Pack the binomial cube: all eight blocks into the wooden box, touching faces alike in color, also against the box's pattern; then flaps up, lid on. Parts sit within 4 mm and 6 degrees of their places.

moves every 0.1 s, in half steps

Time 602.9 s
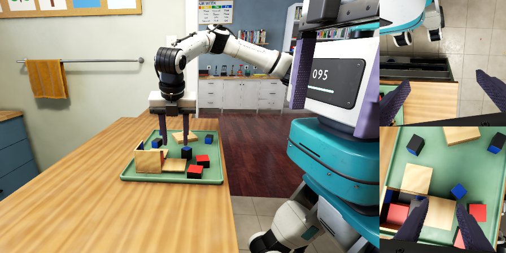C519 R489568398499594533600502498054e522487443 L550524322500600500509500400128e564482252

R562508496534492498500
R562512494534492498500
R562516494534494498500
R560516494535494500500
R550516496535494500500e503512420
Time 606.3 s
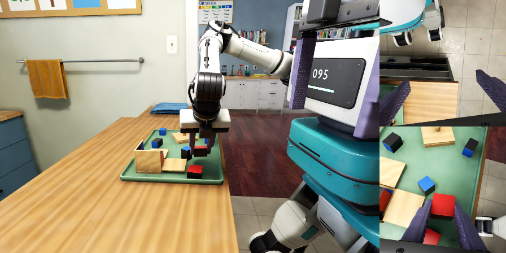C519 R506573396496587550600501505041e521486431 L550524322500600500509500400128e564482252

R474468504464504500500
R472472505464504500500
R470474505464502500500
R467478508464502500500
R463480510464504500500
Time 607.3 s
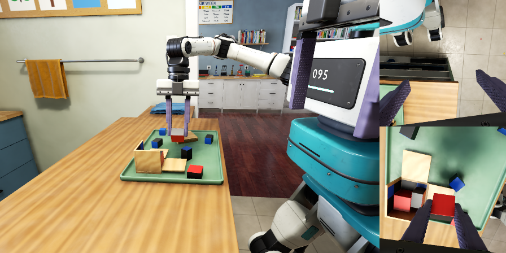C519 R488561400496598482600503497041e534493474 L550524322500600500509500400128e564482252

R459494511462502500500
R459496511464502500500
R459498511464504500500
R459500511462504500500
R460502513462504500500
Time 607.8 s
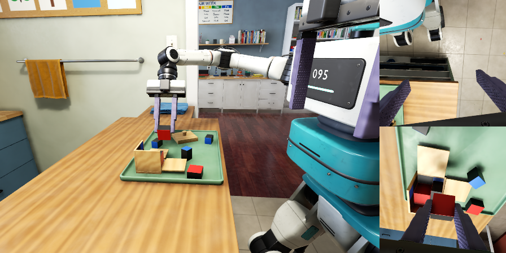C519 R477560403496585448600501494041e539505484 L550524322500600500509500400128e564482252

R465504510464504500500e513536518
R474502504466504502500e511532514
R486500502478502502500e510520510
hold
R500500500
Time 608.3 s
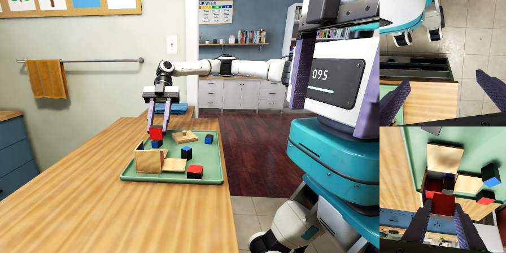C519 R471561405494570429600500491041e542512487 L550524322500600500509500400128e564482252

hold
hold
hold
R500532498502500500500
R497562496
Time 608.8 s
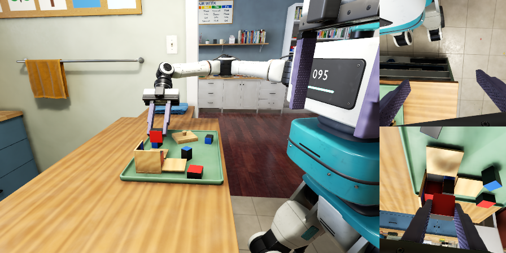C519 R471565404494571430600500492041e541512487 L550524322500600500509500400128e564482252

R495574497502500500500
R498566498504500499500
R497546496e493506493
R497526494e490502491
R498510488
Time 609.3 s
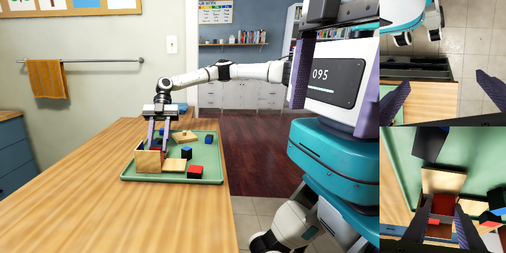C519 R470578403495573431600499492041e539517485 L550524322500600500509500400128e564482252

R499502482
R496498478
R497500480
R498508488
R499514496500500500510
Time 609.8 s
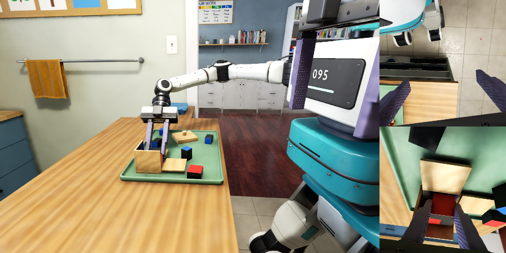C519 R469579399495573432600500492041e537518483 L550524322500600500509500400128e564482252

R500510500500500500505
hold
hold
hold
hold
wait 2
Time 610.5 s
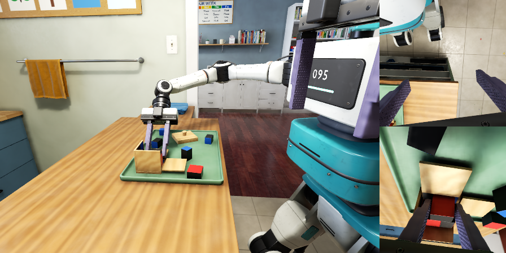C519 R469580399495573432600500492046e537518483 L550524322500600500509500400128e564482252

R500464500
R500434500502498500500
R511444502509488505500
R523472502517478507494e495470493
R531490503520474509500e495472493
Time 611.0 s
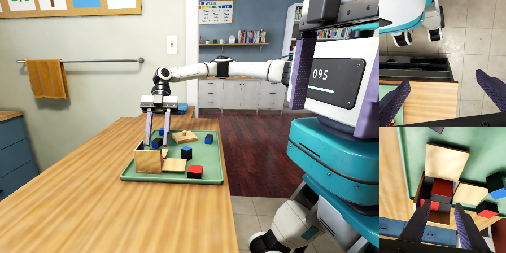C519 R472570399498577436600503500046e536512482 L550524322500600500509500400128e564482252

R535496504522474508500e495476493
R536500506522474508500e494476491
R535504504521474507500
R535506504521474507500
R535504504520474509500
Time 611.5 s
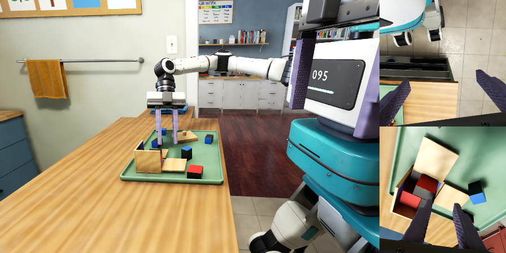C519 R481570400505588453596508526040e535506480 L550524322500600500509500400128e564482252

R536506506520474509500
R534508506522474508500
R532510507522472508500
R533510505522472508500
R533508505522474508500
